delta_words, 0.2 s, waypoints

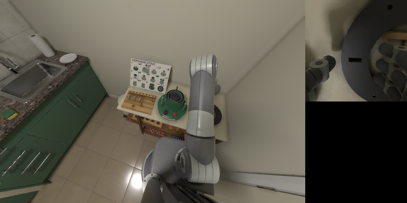R 443 865 487, 0 100 0, 90 0 -43, 70, tips 0 -48 176, 30 46 178, 0 45 178, -30 45 178. Base. Camera 1708, 0 84 54, 100 0 0

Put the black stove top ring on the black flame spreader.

R down 13 tipaway 0 close 9t500505500i500495500m500495500r500495500 B500500500
